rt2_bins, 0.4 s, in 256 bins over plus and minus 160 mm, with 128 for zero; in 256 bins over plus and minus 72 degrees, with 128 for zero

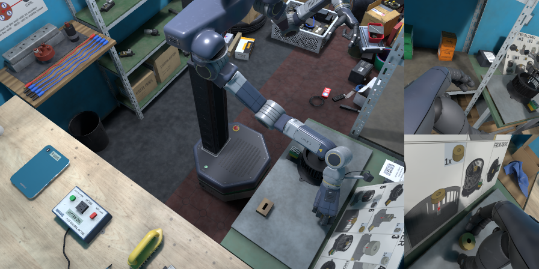R 667 -368 933, 0 -1 -100, 32 -95 1, 39, tips 15 19 124, 24 73 125, 6 73 126, -10 40 66, -22 39 59. L 403 247 1157, -2 -82 -57, -100 2 1, 80, tips 15 1 125, 24 -94 125, 6 -94 125, -10 -40 66, -21 -39 59. Base. Camera 635 -886 2060, -40 41 -82, 80 59 -10

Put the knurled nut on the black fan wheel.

0 128 126 127 128 128 128 232 128 135 128 128 123 127 128 123 127 128 128 127 128 128 127 128 128 128 128 128 128 42 128 128 128 128 128 128 128 128 128 128 128 128 128 128 128 128 128 128
